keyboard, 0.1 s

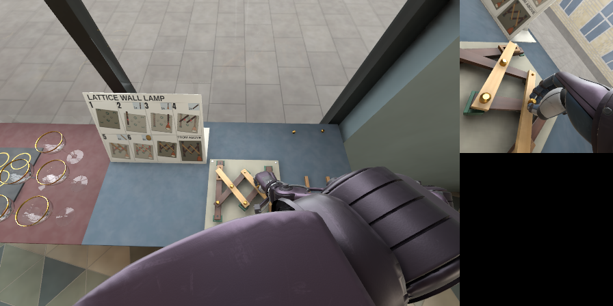R 111 684 205, 0 100 0, -32 0 95, 7, tips 14 31 103, 20 52 105, 5 50 104, -8 36 47, -18 35 43. Base. Head -22 63. Camera 750, 0 89 45, 100 0 0

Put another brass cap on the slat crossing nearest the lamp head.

> x7
